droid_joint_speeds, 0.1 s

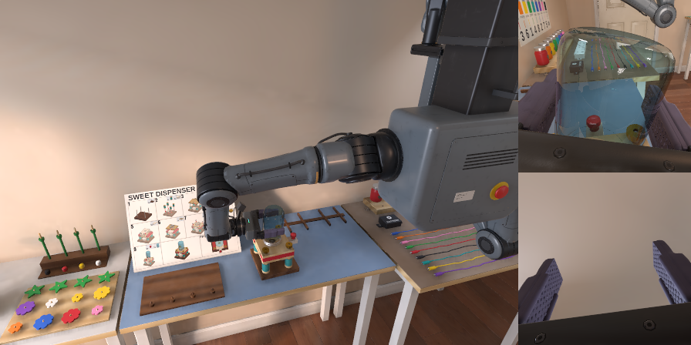R joints -10 6 1 138 -2 -20 -23, 513 -245 473, 95 6 31, 10 87 -49, 94. L joints 55 81 -114 88 23 85 -140, 302 361 203, -4 -100 0, -97 3 -24, 82. Torso joints 506. Base. Camera -555 608 845, 88 -19 -44, -22 -98 -2

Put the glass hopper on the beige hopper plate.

[0.00, 0.00, 0.00, 0.00, 0.00, 0.00, 0.00, 0.00, -0.19, -0.04, 0.13, -0.07, 0.06, 0.02, 0.01, 0.30, 0.000, 0.000, 0.000, 0.00]
